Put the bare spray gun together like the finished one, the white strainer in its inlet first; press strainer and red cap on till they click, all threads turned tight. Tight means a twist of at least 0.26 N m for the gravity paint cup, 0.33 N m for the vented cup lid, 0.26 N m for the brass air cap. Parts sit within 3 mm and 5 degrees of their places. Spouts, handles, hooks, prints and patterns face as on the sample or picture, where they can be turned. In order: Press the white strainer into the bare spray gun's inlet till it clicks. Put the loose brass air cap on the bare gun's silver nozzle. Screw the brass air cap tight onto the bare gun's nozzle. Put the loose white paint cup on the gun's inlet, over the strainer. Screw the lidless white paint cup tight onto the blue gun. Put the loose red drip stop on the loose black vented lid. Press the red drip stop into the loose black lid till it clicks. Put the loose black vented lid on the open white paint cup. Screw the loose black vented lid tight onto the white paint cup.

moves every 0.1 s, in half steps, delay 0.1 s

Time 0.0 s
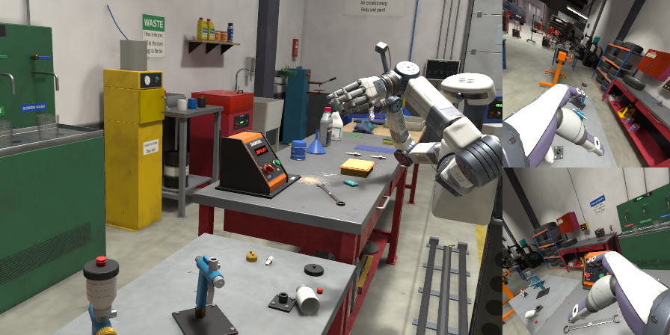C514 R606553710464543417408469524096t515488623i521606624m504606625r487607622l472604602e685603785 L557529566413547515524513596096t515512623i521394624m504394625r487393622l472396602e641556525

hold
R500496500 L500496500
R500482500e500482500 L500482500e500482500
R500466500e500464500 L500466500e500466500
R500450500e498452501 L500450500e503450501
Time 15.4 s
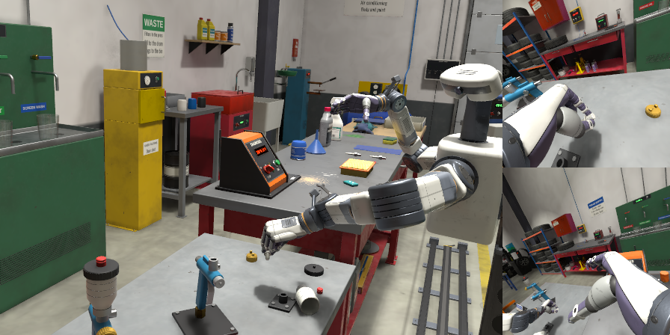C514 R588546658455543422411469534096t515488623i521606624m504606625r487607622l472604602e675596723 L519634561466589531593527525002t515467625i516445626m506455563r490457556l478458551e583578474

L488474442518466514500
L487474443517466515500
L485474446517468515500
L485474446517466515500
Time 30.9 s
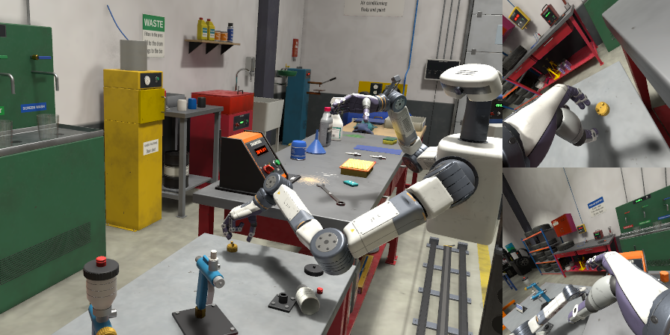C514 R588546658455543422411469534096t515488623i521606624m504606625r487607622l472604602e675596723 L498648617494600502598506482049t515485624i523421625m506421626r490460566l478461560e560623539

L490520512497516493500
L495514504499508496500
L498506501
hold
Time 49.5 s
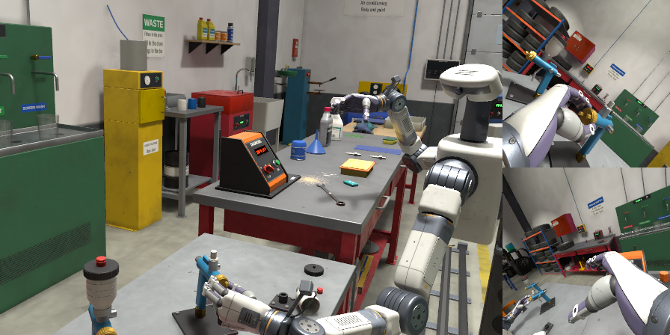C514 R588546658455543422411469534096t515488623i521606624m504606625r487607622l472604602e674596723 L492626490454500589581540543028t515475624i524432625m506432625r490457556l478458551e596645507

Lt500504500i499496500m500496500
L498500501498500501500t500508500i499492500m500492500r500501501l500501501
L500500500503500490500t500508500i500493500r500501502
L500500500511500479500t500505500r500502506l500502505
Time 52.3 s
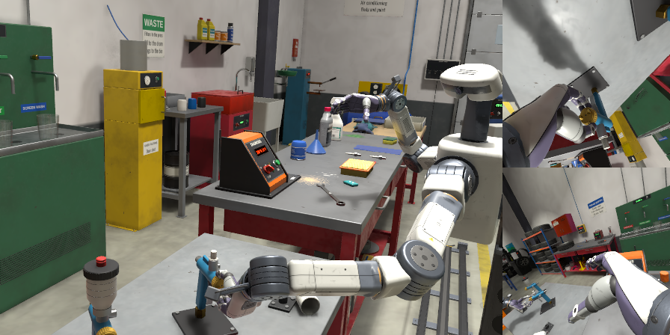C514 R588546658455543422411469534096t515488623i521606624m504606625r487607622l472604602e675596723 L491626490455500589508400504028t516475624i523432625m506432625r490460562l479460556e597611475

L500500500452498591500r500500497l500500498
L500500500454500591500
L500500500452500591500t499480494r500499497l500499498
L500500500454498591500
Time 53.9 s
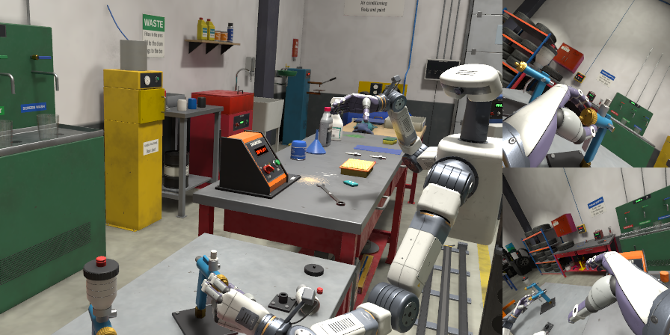C514 R588546658455543422411469534096t515488623i521606624m504606625r487607622l472604602e674596723 L491626490454500589578548540038t515480624i524426625m505427625r490459557l478458551e594644508

L500500500501500497500r500500505l500501503
L500500500505500492500r500500504
L500500500513500478500r500501503l500500502
L500500500521500460500r500500502
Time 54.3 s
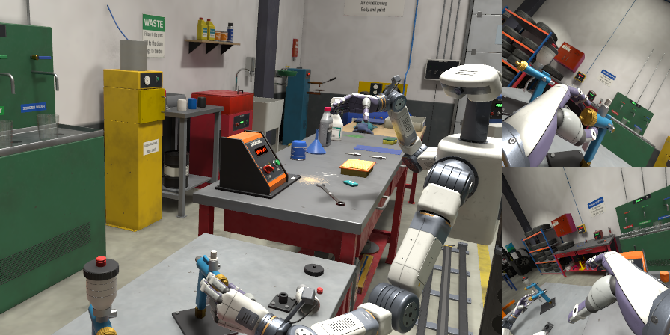C514 R588546658455543422411469534096t515488623i521606624m504606625r487607622l472604602e674596723 L491626490454500589579546541046t515483624i524423625m506423625r490459563l478460556e595644508

L502500499529500442500r500500502
L502498499538500427500l500500502e563484435
L500498500544500419500
L500498500548500413500
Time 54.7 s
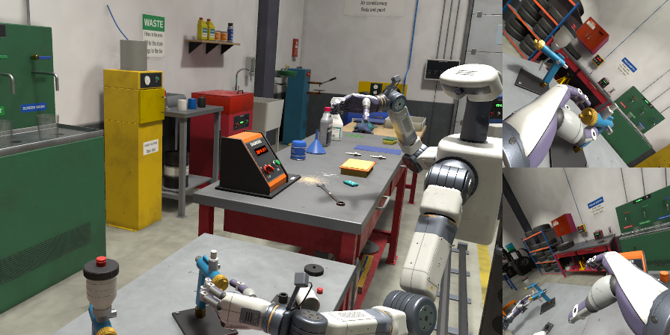C514 R588546658455543422411469534096t515488623i521606624m504606625r487607622l472604602e675596723 L492626490454500589589496546046t515484624i524423625m506423625r490460566l478460558e607642495

L500500500549500410500l501501501
L498500501551500405500
L497500499552500401500
L499500498553500398500
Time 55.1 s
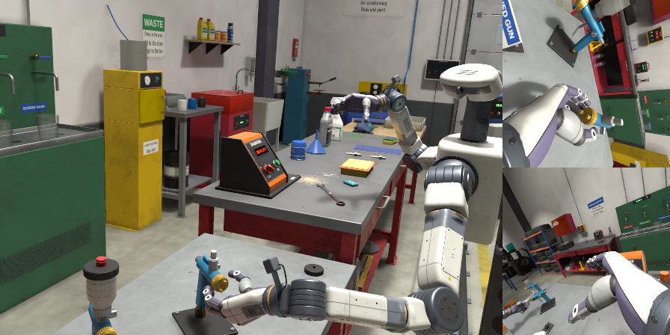C514 R588546658455543422411469534096t515488623i521606624m504606625r487607622l472604602e675596723 L492626490455499589570437535046t515484624i524423625m506423625r490460566l479461560e607631483

L498500501554500396500t500499500i500501500m500501500
L498500501549500406500t500488500i500512500m500512500
L499498498541500422500t500494500i500503500m500503500r500500499l500500499
L501498497530500444500t500496500i500504500m500504500r499500500l500499500
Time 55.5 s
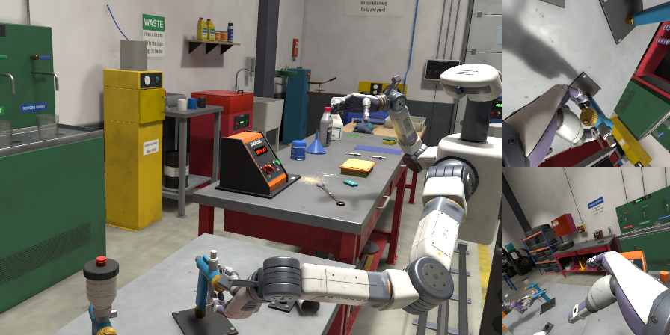C514 R588546658455543422411469534096t515488623i521606624m504606625r487607622l472604602e675596723 L491626490454499589509401504041t515481624i524426626m506426626r490460566l479461560e594611476

L501498497518500463500t501498499i500502499m500502499r499500500l500499500
L500498500507500484500t501490498i500508499m500507498r500500498l500500499
L500498500497500503500t502482496i499510498m500510497r500500497l500500497e506496493
L499500503488500524500t502481495i499511498m499511497l501500497e531516486
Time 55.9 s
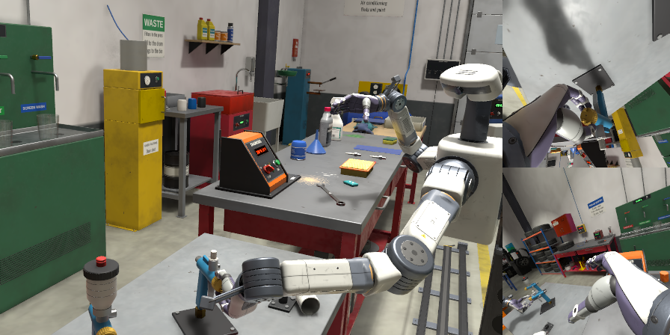C514 R588546658455543422411469534096t515488623i521606624m504606625r487607622l472604602e675596723 L491626490454500589480403490030t515476624i524431625m506430625r490460566l479460559e585603478

L499500503478500543500t501481495m499511497r500500497
L500502500468500562500t501484496i499509498m500509497r500500497l501499498
L500500500457500579500t501482495i499510497m500510497l500500498
L500500500453500589500t501480494r500500497l500500498
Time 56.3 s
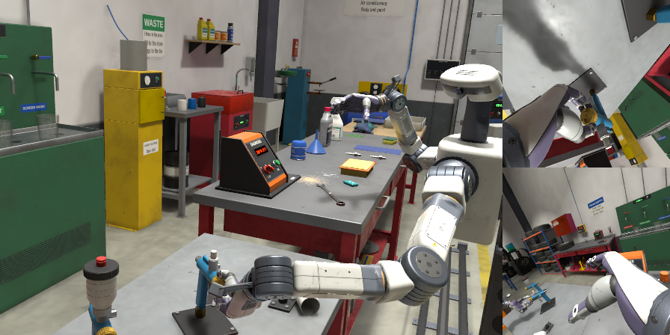C514 R588546658455543422411469534096t515488623i521606624m504606625r487607622l472604602e674596723 L491626490454500589514401507028t516475624i524433625m506432625r490460561l479460555e598614475

L500498500452500591500l500500498
L500500500454500591500r500499497l500499498
L500500500454500591500
L500500500455498588500m500510496r500499498l500499498
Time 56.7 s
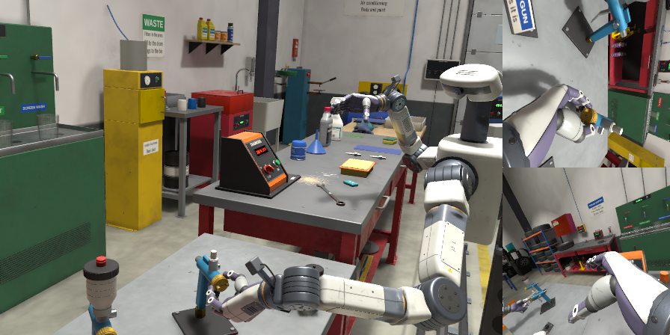C514 R588546658455543422411469534096t515488623i521606624m504606625r487607622l472604602e674596723 L492626490455500589563430532027t516474624i524433625m506432625r490460559l478460553e607628481

L500500500455498588500
L500500500454500586500
L500500500456500586500t501481494r500499499
L500500500456500581500
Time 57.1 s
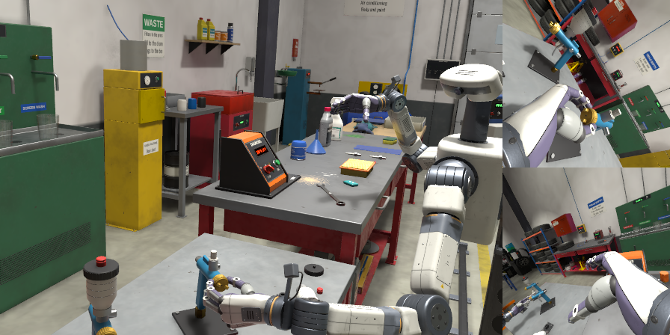C514 R588546658455543422411469534096t515488623i521606624m504606625r487607622l472604602e674596723 L491626490454500589589492546027t515475624i524433625m506432625r490459557l478459551e606642496

L501500502463498570500
L500500500470498556500t500489498i499505499m500505499
L500500500480500538500t500499500i500501500m500501500
L500500500489500521500t500502500i500498500m500498500
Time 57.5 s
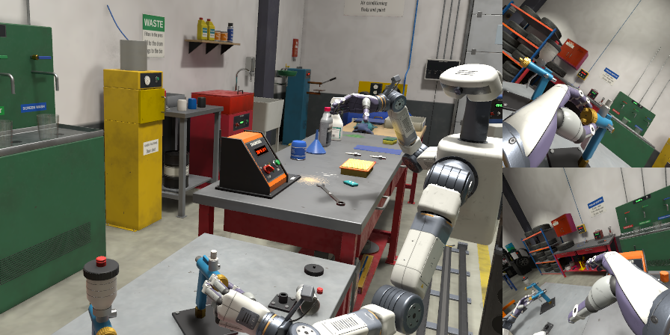C514 R588546658455543422411469534096t515488623i521606624m504606625r487607622l472604602e674596723 L491626490454499589577550541028t515475624i524433625m506432625r490458556l478459551e593644508

L501500502495500508500t500503500i500496500m500496500
L501500502499500498500t500507500i500492500m500492500r500501502l500500501
L500500500505500490500t500507500i500492500m500493500r500501504l500500503
L500500500512500476500t500504500i500495500l500501503
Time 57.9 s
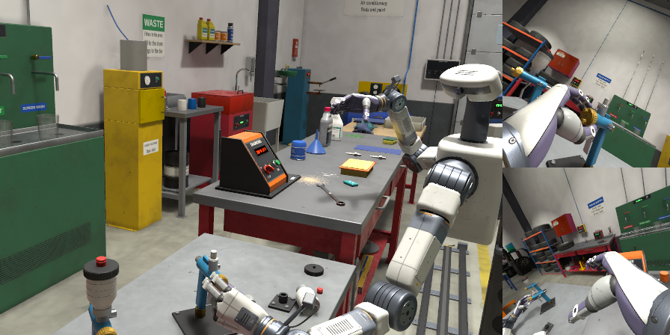C514 R588546658455543422411469534096t515488623i521606624m504606625r487607622l472604602e674596723 L491626490454500589574554539040t515481624i524427625m506426625r490459557l478459552e593644508

L500500500521502460500r500501506l501502505
L500500500528502444500l501501503
L502500499537500428500i499500500r500500504l500500503e564492443
L502500499544498419500r500500502l500500502
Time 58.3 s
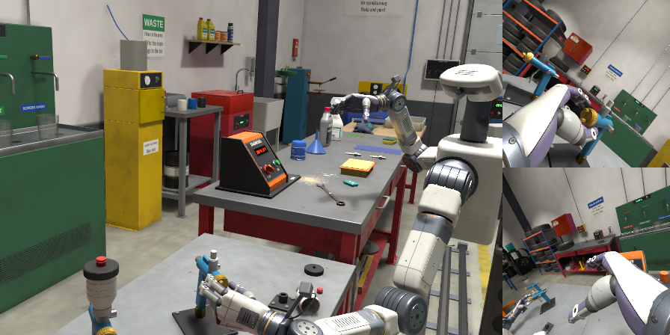C514 R588546658455543422411469534096t515488623i521606624m504606625r487607622l472604602e675596723 L491626490455500589587522544045t515483624i524423625m506423625r490460564l479460557e603644501

L500498500547498416500r500500502
L499498498547500416500
L497498499548500413500l501500501
L500500500548500409500
